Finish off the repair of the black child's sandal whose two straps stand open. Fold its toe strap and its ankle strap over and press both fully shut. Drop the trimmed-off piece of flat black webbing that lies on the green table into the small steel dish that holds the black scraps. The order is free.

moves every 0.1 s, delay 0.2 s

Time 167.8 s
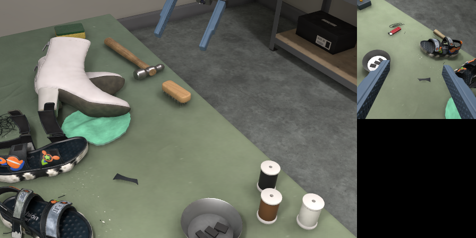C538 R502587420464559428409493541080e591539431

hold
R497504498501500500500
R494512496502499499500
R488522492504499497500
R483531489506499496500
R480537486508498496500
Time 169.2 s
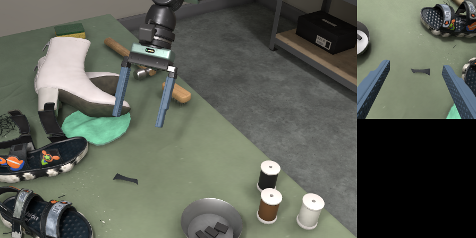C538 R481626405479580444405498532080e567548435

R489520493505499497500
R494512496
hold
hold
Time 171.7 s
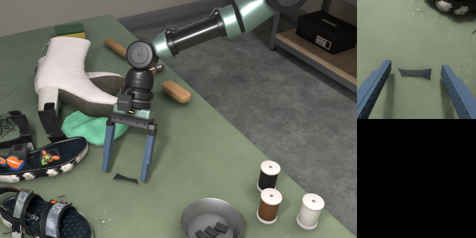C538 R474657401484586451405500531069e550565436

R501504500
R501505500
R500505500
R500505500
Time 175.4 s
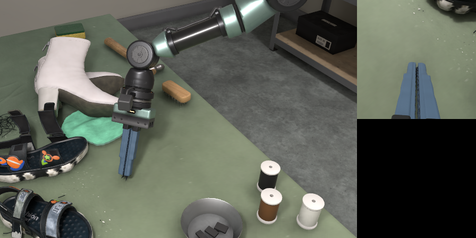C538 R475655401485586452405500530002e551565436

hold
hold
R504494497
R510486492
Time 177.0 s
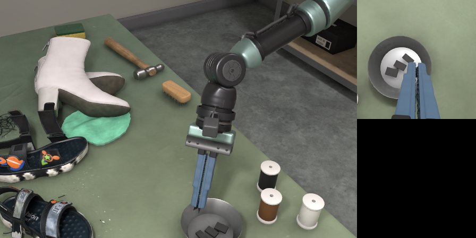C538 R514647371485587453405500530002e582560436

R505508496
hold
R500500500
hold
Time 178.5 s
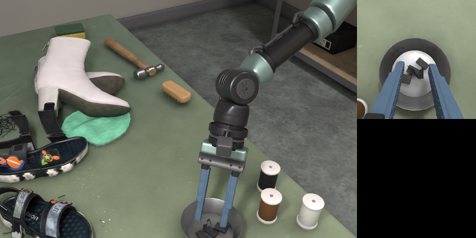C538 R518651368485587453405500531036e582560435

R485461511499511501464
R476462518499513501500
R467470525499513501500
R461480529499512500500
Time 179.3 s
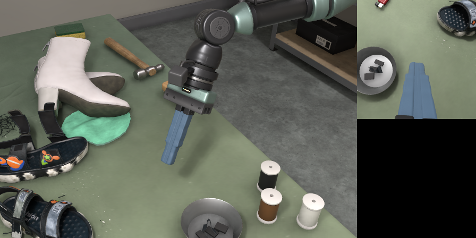C538 R495629385469585459419499559000e587558432

R457492533499511501500
R457492533500511501500
R457493533499512501500
R458494533499512501500
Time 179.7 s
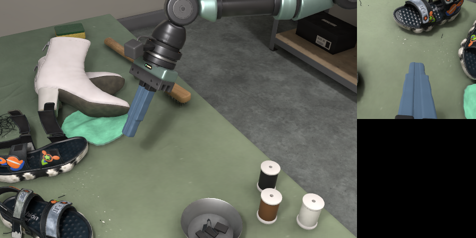C538 R476625399461585464431499572000e577562431

R458494534500512501500
R457495533500512501500
R457498533499512501500
R458500534499512501500
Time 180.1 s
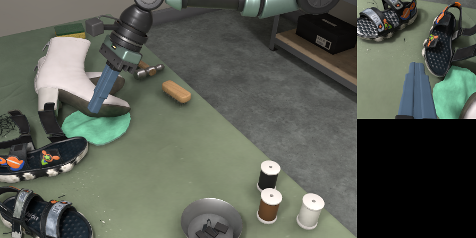C538 R457622414454584471446499584000e564565432

R458502534500511501500
R460504532500511501500
R463504530500511501500
R472503523500508501500
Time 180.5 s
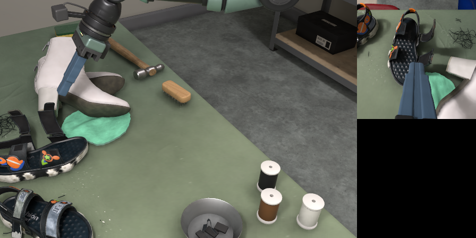C538 R438623429448583479461500592000e548565436

R482502515500505500500
R491501507
R497500502500501501500
hold
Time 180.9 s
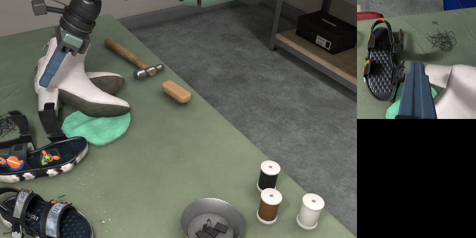C538 R427624438446583484471500596000e536563440

R501500500500500500500
hold
R500502500
R500508500
R501516499
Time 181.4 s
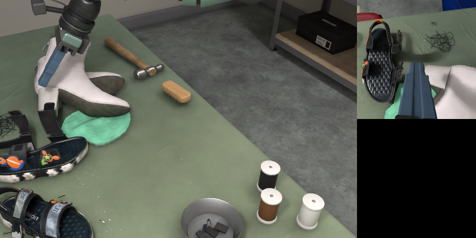C538 R427624438446582484472500596000e536563440

R502523497
R502527494
R504519485
R507508477
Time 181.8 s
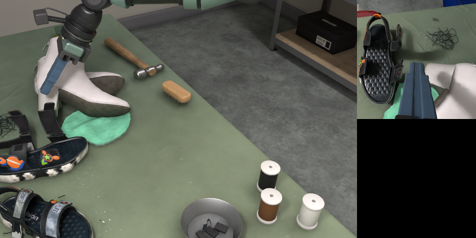C538 R427631438446582484472500596000e535563440

R508503474
R508502473
R507503473
R507506475
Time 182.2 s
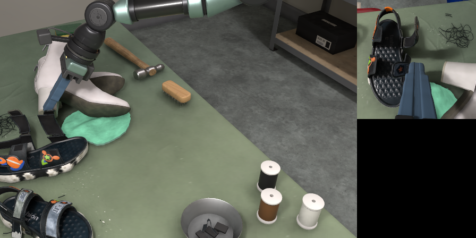C538 R430636429446583484471500596000e537563438

R506510476
R506514478
R504515485
R502514491
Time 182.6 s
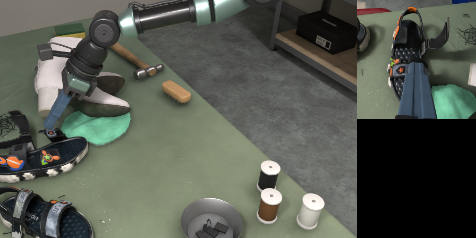C538 R433639418446583484472500596000e539564436

R501510495
R501506499
R500503500
R500503501
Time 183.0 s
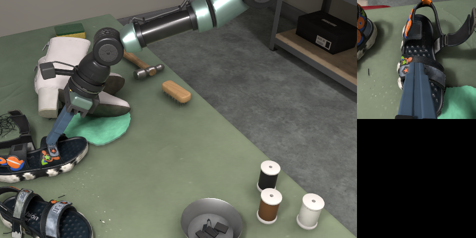C538 R434645413446582484471500596000e537563435

R500503500
R500504500
R500505500
R500506500
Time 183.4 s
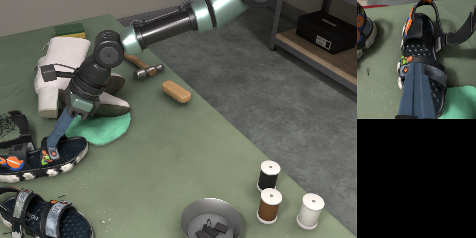C538 R434646413446582484471500596000e537563435

hold
R500506500
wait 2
R500495501
R499484504500500500500
R494474513
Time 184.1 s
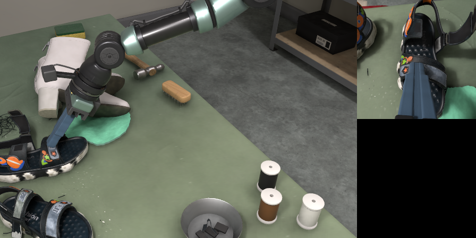C538 R434646413445582484471500596000e537563435

R491473522
R486482533499500501500
R481493540
R474498535500500501500
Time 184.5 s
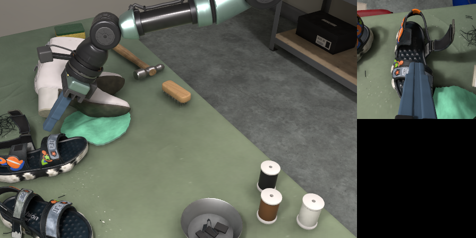C538 R432637418445582484472500596000e539564436

R468499523500500501500
R467499505
R471499490
R484499479
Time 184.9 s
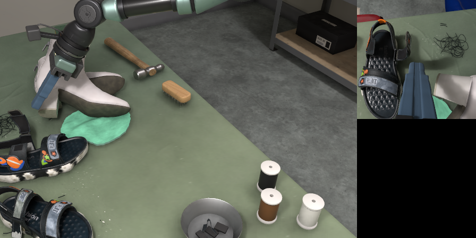C538 R421635432444581483471500596000e529561439

R497499474500500501500
R505500472
R509503471e507504495
R509505472
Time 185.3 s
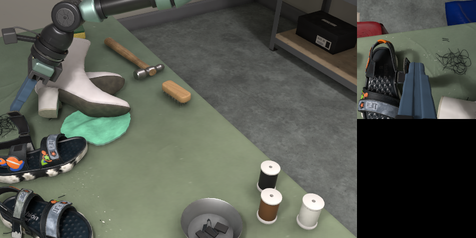C538 R413634425443581483471500596000e520557438

R508507475
R507510480
R505511486
R502508493
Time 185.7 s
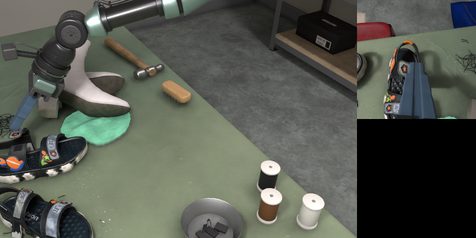C538 R417636413443581483471500596000e523558435

R500505498
R500504500
R500503500
R500504500
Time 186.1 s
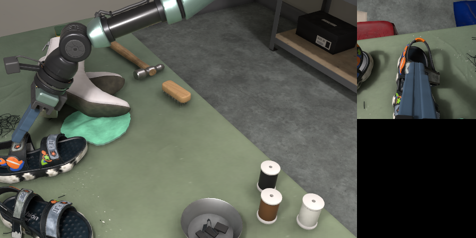C538 R418640409443580483471500596000e522558433

R500505500
R500506500e498499495
R501507500e498499494
hold
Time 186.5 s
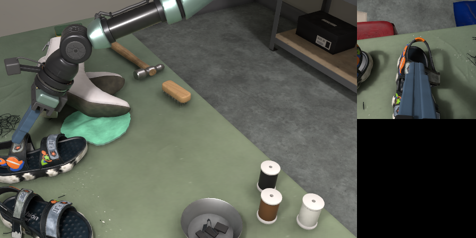C538 R418640409443580483471500596000e522558433

hold
hold
R501496500
R502485500500500500540
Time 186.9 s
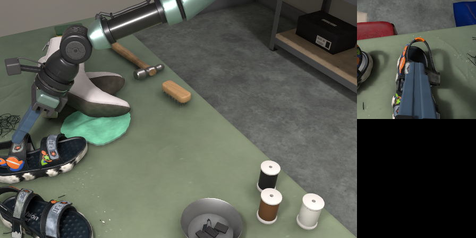C538 R418640409442580483472500596000e522558432

R507473502500500500540
R515466505500500500540
R523465507500500500540
R528468509500500500540
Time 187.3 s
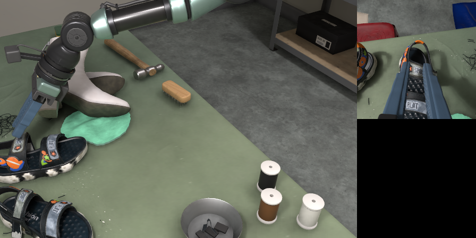C538 R421632410443580483471500596026e527560433

R529470509500500500532
R526473508
R519480506
R512487504
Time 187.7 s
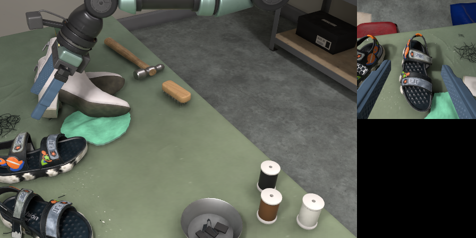C538 R433618413443580483471500596080e542564434

R506494502
hold
R500500500
hold
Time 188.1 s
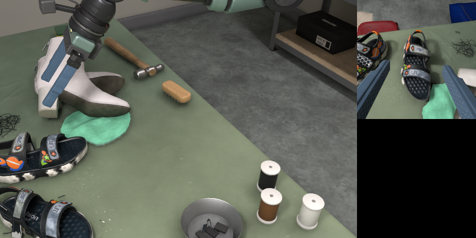C538 R437613415443580483471500596080e549565435

hold
hold
hold
hold
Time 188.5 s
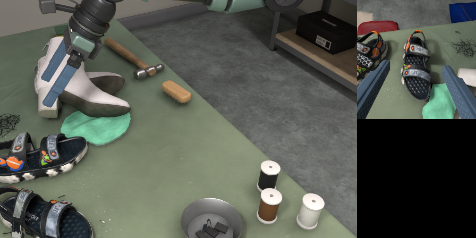C538 R437613415443580483471500596080e549565435

hold
hold
hold
hold
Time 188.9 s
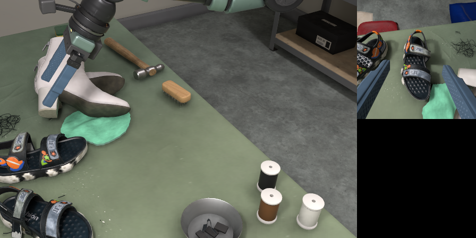C538 R437613415443580483471500596080e549565435

done
